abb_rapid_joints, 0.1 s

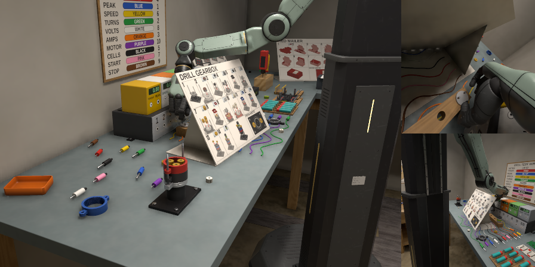R joints -81 31 49 37 -79 -90, 49 580 63, 0 -1 -100, -96 28 0, 31, tips 21 22 131, 21 91 132, 8 53 89, -14 48 79. Torso joints 819. Base. Camera -1176 662 443, 94 -11 -34, -11 -99 1
MoveAbsJ [-80.7,31.4,49.1,37.4,-78.6,-90.2], vmax, fine, tool0;
g_MoveTo 30.8;
Set_thumb [21.3,21.7,130.6];
Set_index [21.4,90.6,132.1];
Set_middle [8.1,52.6,89.3];
Set_ring [-13.8,48.5,79.5];
Set_torso [818.8];
Set_base [0.0,0.0,0.0];

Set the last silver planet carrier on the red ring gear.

MoveAbsJ [-80.7,32.1,45.2,37.9,-75.9,-92.3], vmax, fine, tool0;
g_MoveTo 31.1;
Set_thumb [21.2,21.4,129.9];
Set_index [21.6,90.6,131.6];
Set_middle [8.1,52.4,90.1];
Set_ring [-13.8,48.5,79.6];
Set_base [0.2,0.0,0.0];
